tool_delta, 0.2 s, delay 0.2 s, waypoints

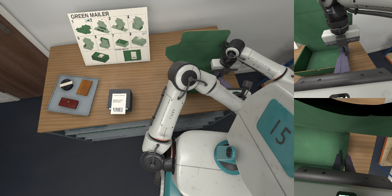R 361 803 419, 4 100 -5, 100 -4 -1, 11. L 350 719 370, 1 58 82, 100 0 -1, 0. Base. Camera 819, -5 93 36, 100 5 0

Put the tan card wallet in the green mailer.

R499501496498500500517 L523394494500476499501 B500500500
